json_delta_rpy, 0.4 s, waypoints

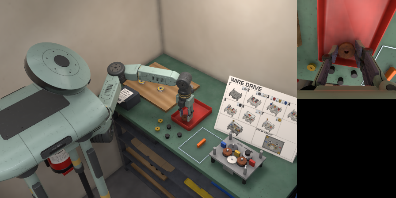R 705 -68 44, 0 0 -100, 27 -96 0, 41. Camera -168 -1031 1335, 42 62 -66, 77 -63 -10

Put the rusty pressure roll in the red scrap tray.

{"arm": {"position": {"x": -0.7, "y": 0.1, "z": -19.9}, "rotation": {"roll": 0.0, "pitch": 0.1, "yaw": -0.2}, "grip": 0.45}}
